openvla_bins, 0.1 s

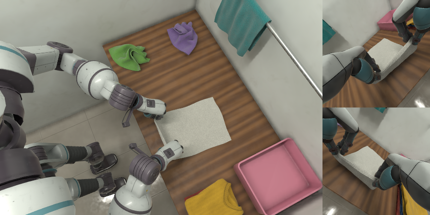R 39 202 1013, 3 31 95, 85 -51 13, 0, tips 21 48 154, 27 66 155, 5 61 154. L -25 39 1072, 2 32 95, -99 12 -2, 0, tips 23 -45 154, 31 -65 155, 5 -59 154. Base. Camera 1148, 0 -33 -94

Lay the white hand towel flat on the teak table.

133 127 130 124 122 130 1 128 128 128 128 128 128 128 128 128 133 127 130 128 122 130 0 128 128 128 128 128 128 128 128 128 128 128 128
